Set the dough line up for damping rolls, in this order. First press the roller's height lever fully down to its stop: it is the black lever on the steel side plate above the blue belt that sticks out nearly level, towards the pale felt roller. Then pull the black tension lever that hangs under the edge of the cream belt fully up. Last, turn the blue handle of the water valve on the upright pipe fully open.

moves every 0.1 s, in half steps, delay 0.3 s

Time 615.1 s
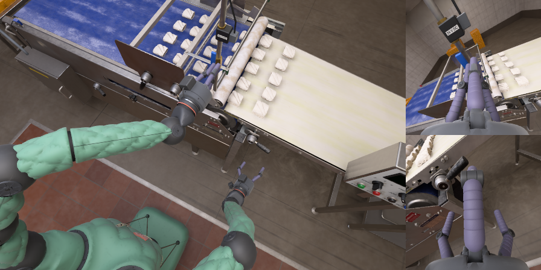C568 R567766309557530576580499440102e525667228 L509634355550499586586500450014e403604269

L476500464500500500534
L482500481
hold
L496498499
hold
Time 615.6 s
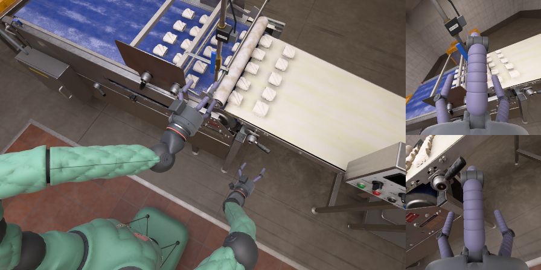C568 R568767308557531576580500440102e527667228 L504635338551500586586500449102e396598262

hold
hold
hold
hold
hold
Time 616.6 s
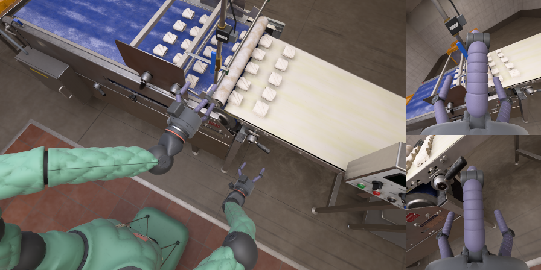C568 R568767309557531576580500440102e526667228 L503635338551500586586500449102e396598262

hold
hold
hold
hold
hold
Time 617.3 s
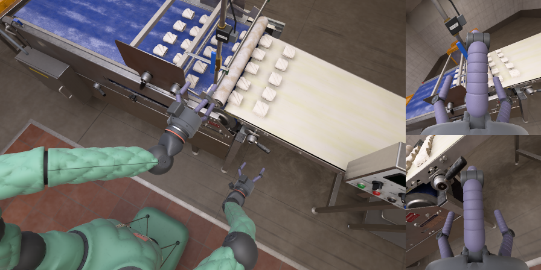C568 R568767309557531576580500440102e526667228 L503635338551500586586500449102e396598262

done
